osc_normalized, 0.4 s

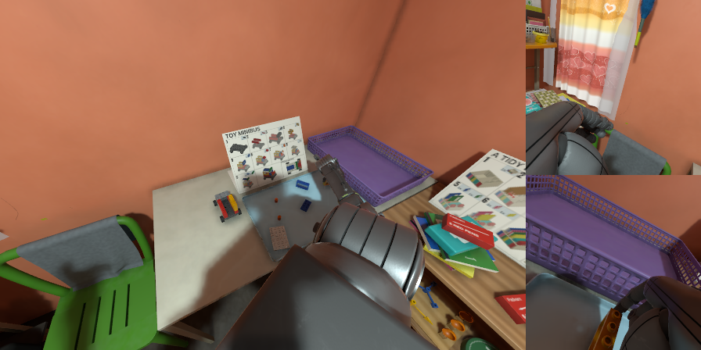R 248 -764 802, 18 -17 -97, -55 -84 5, 40, tips 13 3 104, 13 74 105, 5 36 54, -8 34 50, -18 33 45. L 427 344 1199, 35 -72 -60, -90 -43 -1, 81, tips 13 10 103, 18 -89 104, 3 -89 105, -11 -90 102, -24 -88 86. Base. Head -50 44. Camera 105 -63 1427, 47 -55 -69, -76 -65 0

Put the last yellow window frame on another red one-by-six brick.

[-0.004, -0.001, 0.058, 0.000, 0.000, 0.000, 0.38, 0.000, 0.000, 0.000, 0.000, 0.000, 0.000, 0.000, 0.007, -0.003, 0.001, 0.006, -0.010, -0.003, 0.007, -0.003, 0.000, 0.000, 0.000, 0.000, 0.000, 0.000, -1.00, 0.000, 0.000, 0.000, 0.000, 0.000, 0.000, 0.000, 0.000, 0.000, 0.000, 0.000, 0.000, 0.000, 0.000, 0.000, 0.000, 0.000, 0.000, 0.000, 0.000]
